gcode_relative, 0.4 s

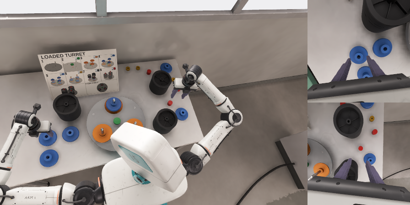R 440 -345 203, 0 0 -100, -25 -97 0, 57. L 409 427 76, 0 0 -100, -21 -98 0, 63. Base. Camera 32 146 1196, 35 -30 -89, -28 -94 20

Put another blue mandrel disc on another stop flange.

T2 G91 G1 X0.1 Y-0.1 Z-7.4 A0.0 B0.0 C0.0 S63.4
